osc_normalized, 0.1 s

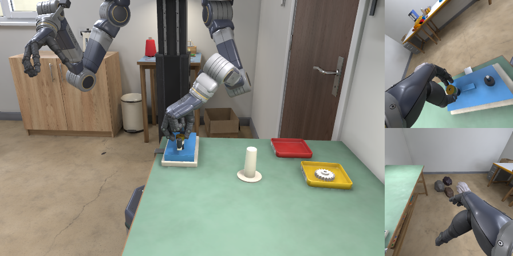R 498 -276 280, 27 49 -83, 92 -39 7, 96, tips 15 -12 123, 21 106 124, 4 106 125, -13 107 122, -28 104 102. L 527 108 84, -1 0 -100, -24 97 0, 27, tips 16 -24 125, 24 -66 125, 6 -67 125, -10 -43 56, -22 -42 51. Base. Camera 1362 220 459, -92 -8 -38, -9 100 1

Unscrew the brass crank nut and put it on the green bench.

[0.000, 0.000, 0.000, 0.000, 0.000, 0.000, -1.00, 0.000, 0.000, 0.000, 0.000, 0.000, 0.000, 0.000, 0.000, 0.000, 0.000, 0.000, 0.000, 0.000, 0.000, 0.000, 0.000, -0.005, 0.000, 0.000, 0.000, 0.000, 0.28, 0.000, 0.000, 0.000, 0.000, 0.000, 0.000, 0.000, 0.006, 0.000, 0.000, -0.006, 0.012, 0.006, 0.006, 0.013, 0.000, 0.000, 0.000]
